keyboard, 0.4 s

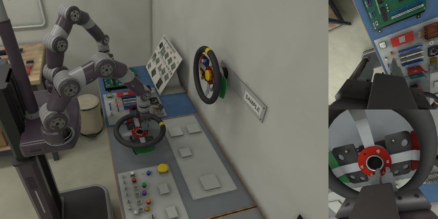R -87 984 1121, 0 100 1, -24 -1 97, 15. L -349 888 1534, 1 100 0, 97 -1 -24, 46. Base. Camera 1951, 1 61 79, 100 -2 0

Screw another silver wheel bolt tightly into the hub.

R> q1
